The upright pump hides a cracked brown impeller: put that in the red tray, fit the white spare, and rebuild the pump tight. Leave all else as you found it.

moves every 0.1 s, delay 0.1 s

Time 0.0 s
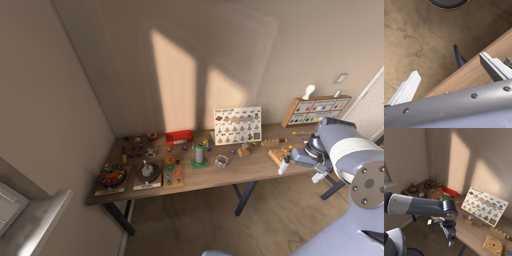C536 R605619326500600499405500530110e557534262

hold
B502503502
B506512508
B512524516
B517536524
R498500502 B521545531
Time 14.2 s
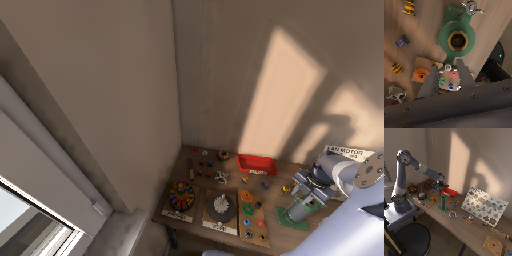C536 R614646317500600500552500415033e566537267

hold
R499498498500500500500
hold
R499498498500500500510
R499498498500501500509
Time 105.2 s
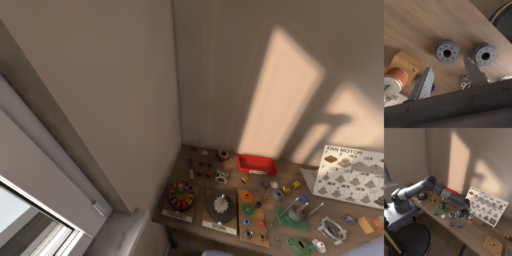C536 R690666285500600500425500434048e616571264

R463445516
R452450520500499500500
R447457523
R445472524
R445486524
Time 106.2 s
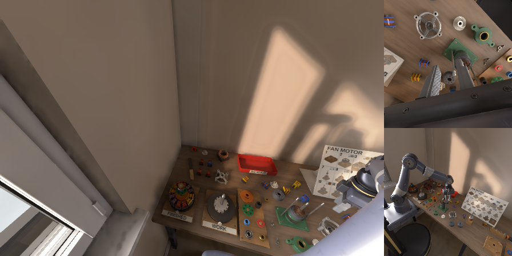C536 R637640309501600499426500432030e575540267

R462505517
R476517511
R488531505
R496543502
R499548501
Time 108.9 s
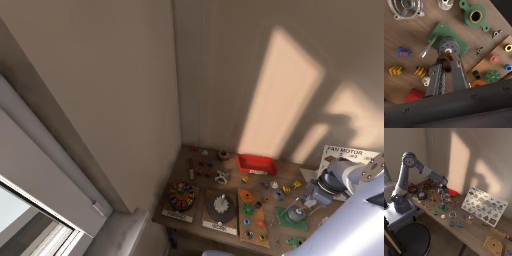C536 R625647314500600500427500432015e571539268

R498490510500499500500
R497498519
R496500527500499500500
R494500537500498500500
R492500546
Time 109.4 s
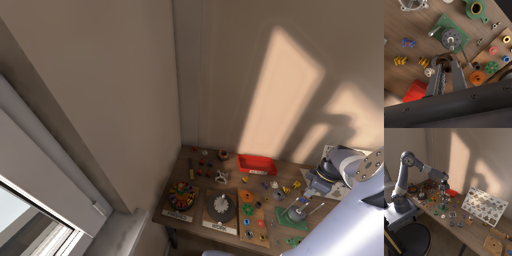C536 R624643324500600500428500431015e572541274

R491500555501498500500
R491500559501497501500
R490500561501497500500
R490501561500497500500
R490507561501497500500
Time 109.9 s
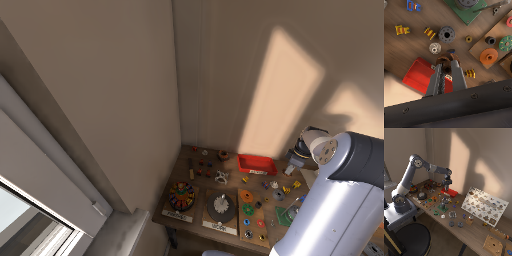C536 R619643355500600500431500427015e575552293

R491517560501497500500
R492533555
R493547548501498500500
R494553539
R495553531501499500500
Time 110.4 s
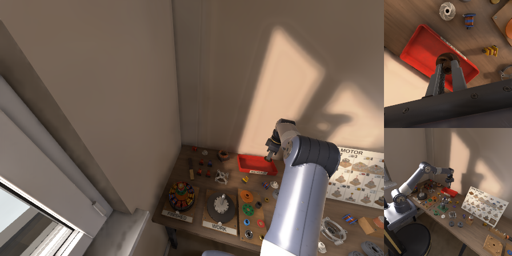C536 R614659384500600499435499424015e579576314

R497541520501499500500
R499527511
R500512504
hold
hold
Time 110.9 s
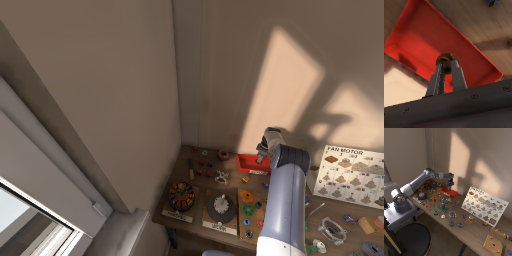C536 R613675392500600500435500424015e580587320

hold
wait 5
R500509499
R500520499
R500527499
R500526499
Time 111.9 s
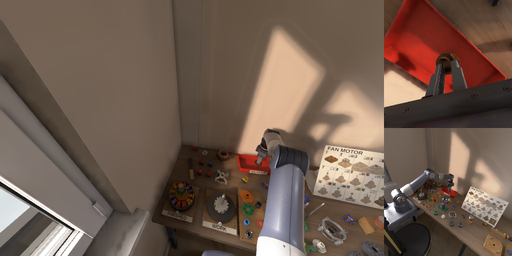C536 R613681392500600500435500424015e580591322

R500520499
R500512499
R500504499
R500500499
hold
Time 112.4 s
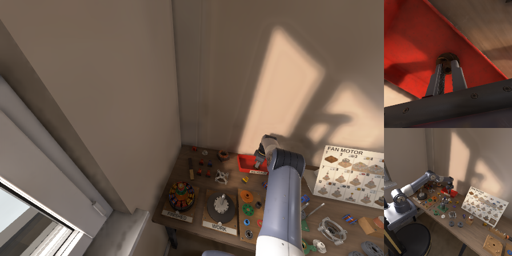C536 R613689392500600500435500424015e581594323

hold
R500499499500500500515
hold
hold
hold
hold
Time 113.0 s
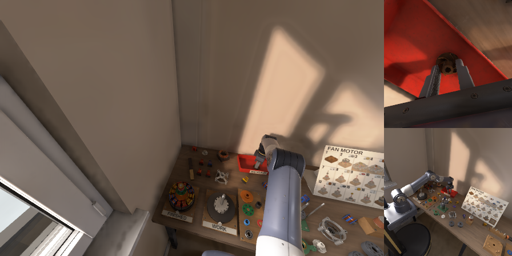C536 R613689392500600500435500424030e581594323

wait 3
R500491499
R500481499
R500468499
R499460500500500500520
R494465501500501500500
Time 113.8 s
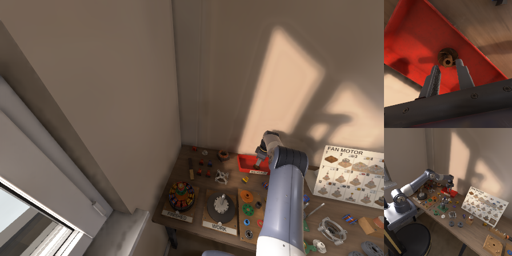C536 R613677392500600500435500424032e580587320

R486478503501503500500
R472490507503507501500
R459496512504510501500
R449499515504512501500
R444499516505513502500
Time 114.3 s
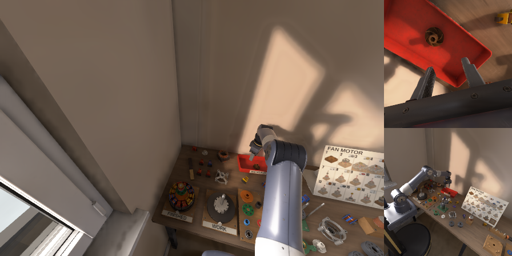C536 R596671398499600505425503434050e571580320

R442499517506514502500
R442499517506514502500
R442499517505513503500
R443499517505513503500
R442499517506514503500
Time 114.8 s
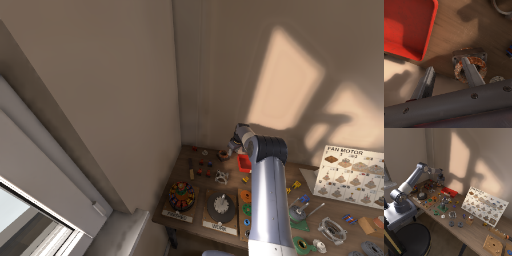C536 R565671408498599516411505456050e555577322

R443499516506514504500
R442499516505513504500
R443501517505513504500
R447506516505512504500
R453511513505511504500
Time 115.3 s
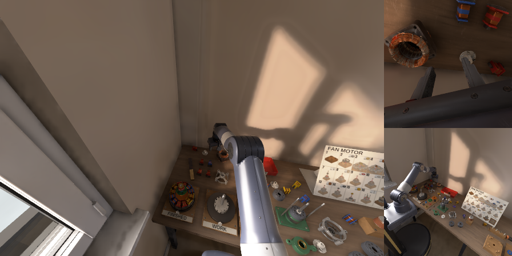C536 R537672416498597525403503477050e543579324

R466509509504508503500
R480504505502505503500
R492499503
R498499500
hold
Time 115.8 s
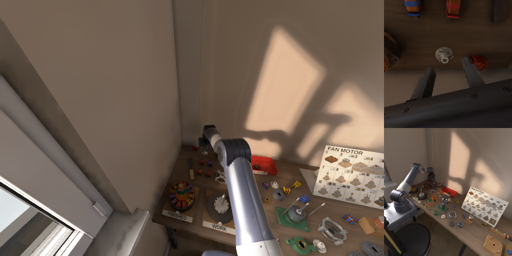C536 R523675421496596529401500488050e535584326

hold
R502499501500504500480
R502500503500510500500
R503503507500518500500
R504508509500523500500
R503519508500522500500
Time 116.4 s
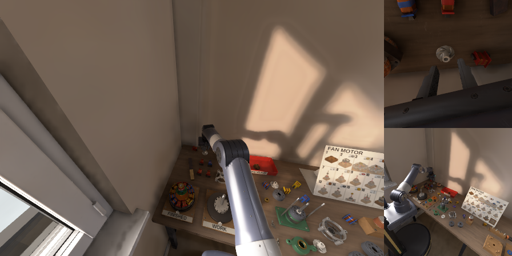C536 R524676423502596529400500507030e533589329

R503526506501517500500
R502525503501510500500
R501519501
R501511500
R501506499500500500470
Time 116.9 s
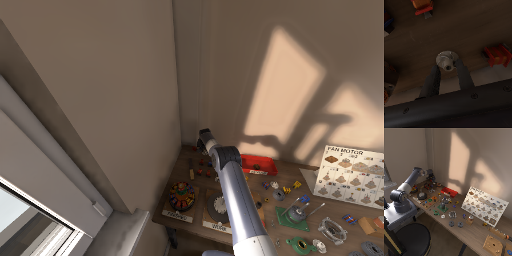C536 R525688426508596528404500529030e532599332

hold
hold
hold
hold
hold
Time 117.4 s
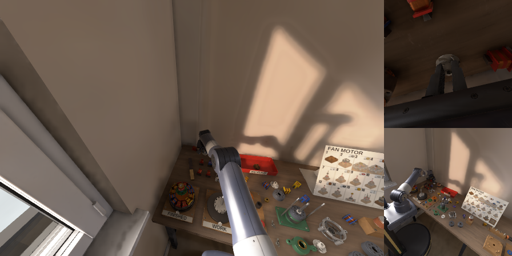C536 R525690426508596528404500529015e532600332

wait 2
R501490499
R501480499
R501464499
R501454498
R506455494500502500500
R514467488500505500500
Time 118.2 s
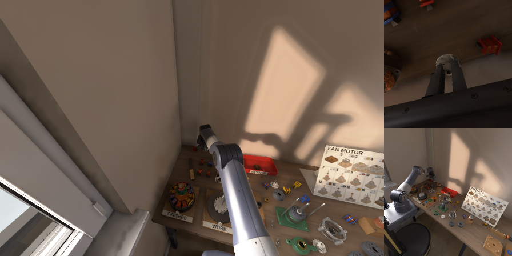C536 R525673425508596528404500529015e533589328

R526482480499510501500
R537493471498515501500
R545499464498518501500
R549499461498520501500
R550499460499521501500
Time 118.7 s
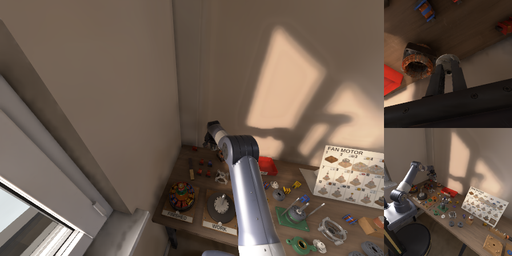C536 R543667412513596524414499552015e541572320

R550499460499521500500
R550499460499520500500
R550499460499520499500
R550499460499520499500
R550499461500520499500
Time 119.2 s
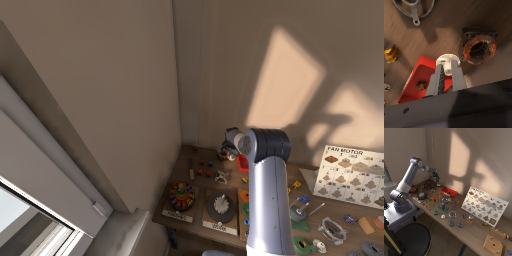C536 R567667392520597516437500578015e550562313

R550499461501520498500
R548500462501520498500
R541508467500517498500
R533518473500513498500
R519533484500508499500
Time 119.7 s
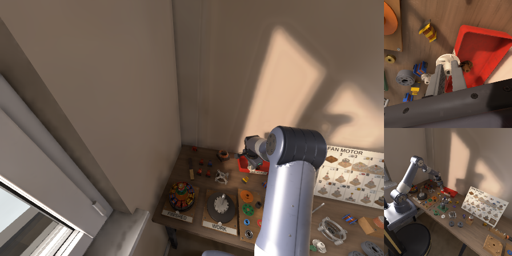C536 R593669372527596509469500595015e560557305

R509543492501504499500
R503539497
R501528499
R500517499
R500510499
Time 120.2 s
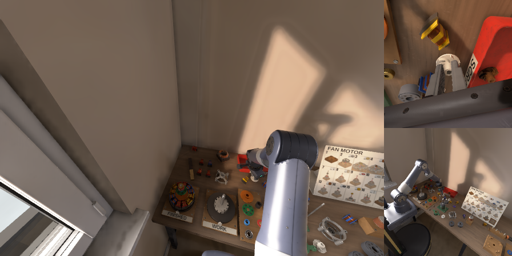C536 R598688368529595507477500597015e565566313

hold
hold
R500502499500500501515
hold
hold
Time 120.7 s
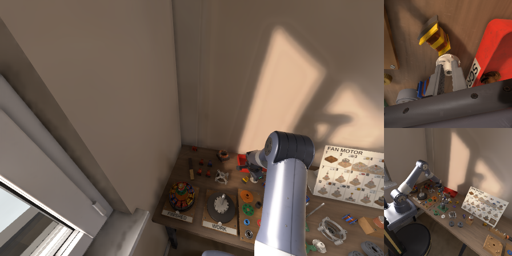C536 R598690368529595507477500597024e566567313

hold
R500498499500500501500
R501498499498500508500
R503497499496500515500
R504498500495500519500
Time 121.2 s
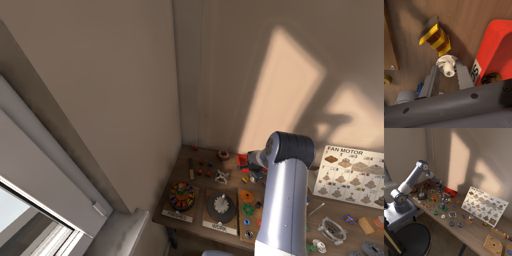C536 R599690368521598505477500597030e569568313

R503499500496500518500
R501499500498500512500
R500499499
hold
hold
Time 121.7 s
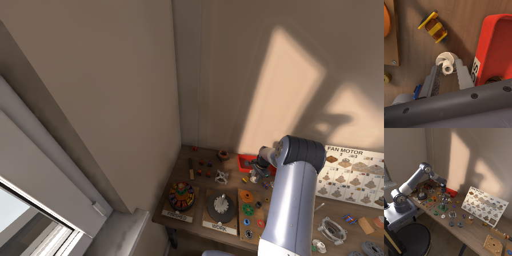C536 R599690368500600500477500597030e575571313

R500500499500499500500
R500501499500499500470
R500501499500499500500
hold
hold
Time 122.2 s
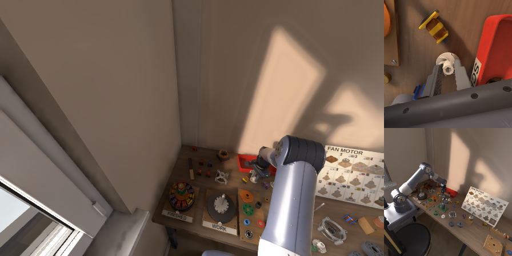C536 R600690368500600500475500597016e575571313

hold
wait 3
R500491499
R500481499
R501466498
R502455496
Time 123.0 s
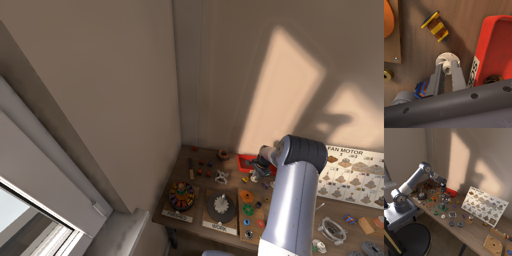C536 R600686368500600500476500597015e574569311

R505448488
R509445479500499500500
R515445468500498500500
R519446459499498500500
R521453455499497500500
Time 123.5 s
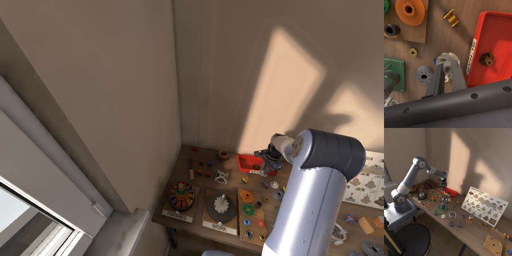C536 R604659360500600501474499597015e571553296

R522463454
R522478453500498500500
R522491453500497500500
R522498454499497500500
R522499454499498499500
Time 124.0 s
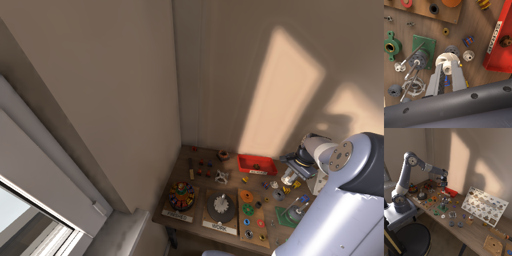C536 R616643333500600501469499595015e570541275

R519500459499498499500
R516500465500498500500
R512500476
R507501486
R502504494
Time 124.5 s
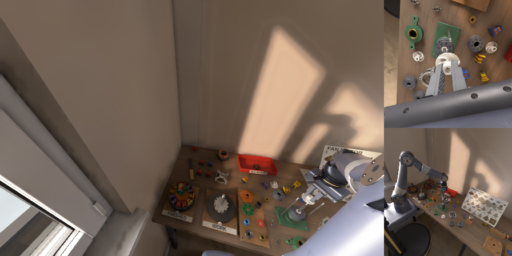C536 R625643316500600501466499594015e571539268

R500507498
R500506500
hold
hold
hold
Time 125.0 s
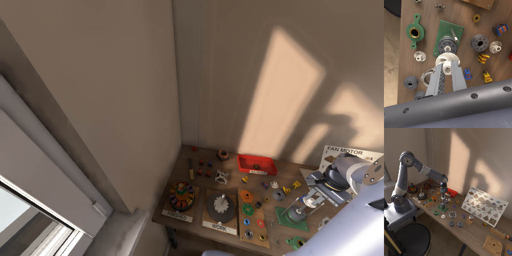C536 R625645314500600500466500594015e572539268

R500500499500499500500
hold
R499502500
R499505500
R499507500
R500506499
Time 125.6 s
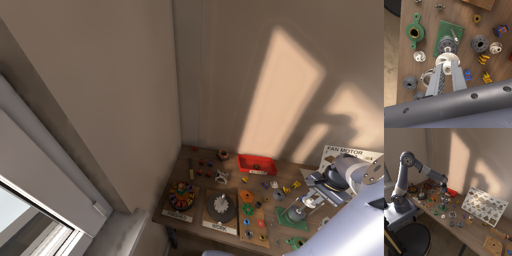C536 R625647314500600500466500594015e572540269

hold
hold
R500500500
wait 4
R499500500
hold
hold
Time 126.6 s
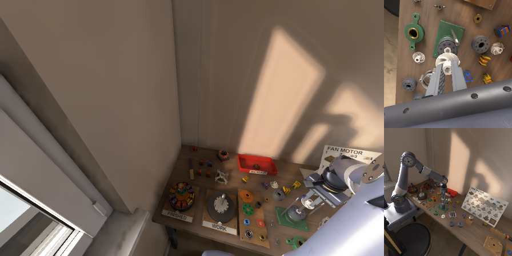C536 R625648314500600500466500594015e573540269

hold
R500503499
R500507499
R500509500
R500509500
hold
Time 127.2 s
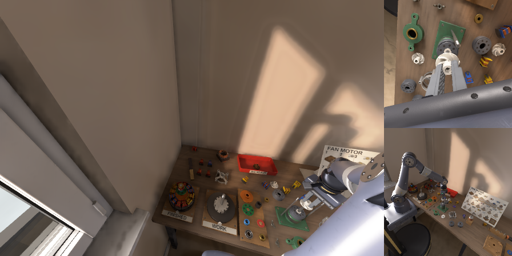C536 R625652314500600500466500594015e574541271

hold
R500500500
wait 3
R499506500
R499514500
R500521500
